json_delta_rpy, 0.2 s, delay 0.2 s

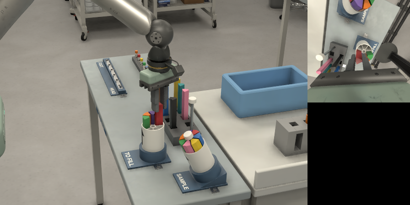R 592 -135 174, 0 -1 -100, -91 -42 0, 20. Base. Camera 238 -1338 859, 24 85 -47, 96 -27 0

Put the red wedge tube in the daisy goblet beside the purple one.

{"arm": {"position": {"x": 0.1, "y": 0.2, "z": -6.8}, "grip": 0.14}}
